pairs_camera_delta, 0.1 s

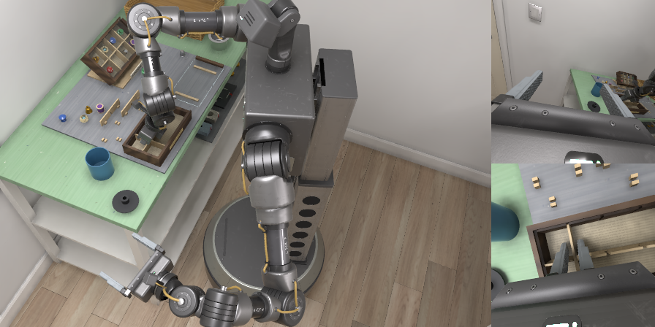R -354 -88 1683, -41 37 83, 39 -75 53, 18. L -307 230 1178, -84 -44 34, 55 -72 43, 110. Base. Camera 1401, 4 -56 -83

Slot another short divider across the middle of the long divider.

R: position x=+0 y=-3 z=-5 | L: position x=+0 y=+0 z=+0 | base forward=+0 left=+0 turn_left=+0.0
